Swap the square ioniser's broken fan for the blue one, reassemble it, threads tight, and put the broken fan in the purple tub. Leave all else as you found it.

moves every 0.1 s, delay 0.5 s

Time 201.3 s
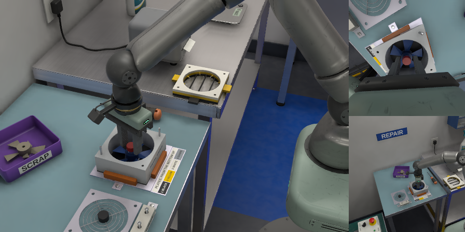C541 R477686438500600500412500547035e553587468

R500500500500450500500
R500500500500468500500
R500500500500492500465
R500501499500520500500
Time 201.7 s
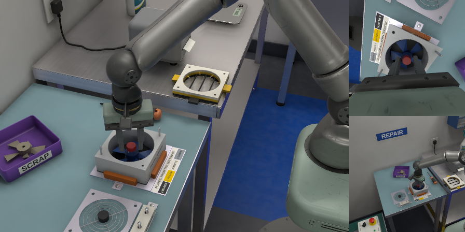C541 R477686438500600500406500466035e551591476

R500500500500543500500
R500500500500553500500e504490485
R500500500500555500500
R500500499500555500500
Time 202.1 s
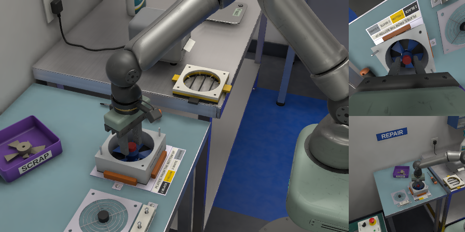C541 R477686438500600500441500419033e550594480

R500500499500555500500
R500500499500554500500
R500500499500554500500
R499500500500555500500
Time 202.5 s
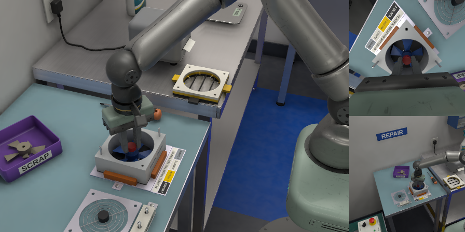C541 R477686438500600500404500470022e551590474

R499500500500555500500e502496486
R499500500501554500500
R499500500500554500500
R499500500500555500500
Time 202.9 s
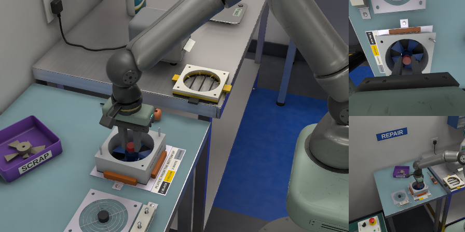C541 R477686438500600500409500542022e553587468

R499500500500555500500
R499500500500554500500
R499500500500554500500
R499500500500555500500
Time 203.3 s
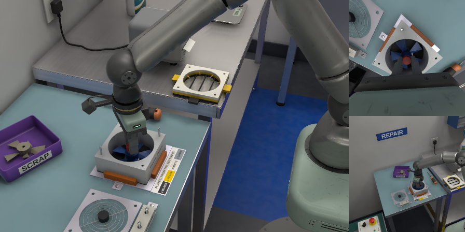C541 R477686438500600500480500598022e554584459

R500500500500555500500e501499489
R500500500500554500500
R500500500500554500500
R500500500500554500500
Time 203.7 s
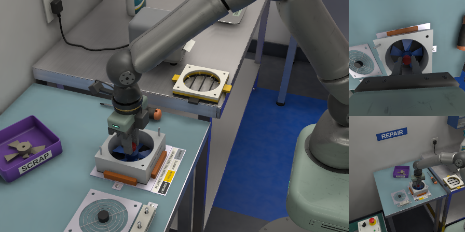C541 R477686438500600500559500581022e555583452

R500500500500555500500
R500500500500555500500
R500500500500550500500
R500500500500531500500
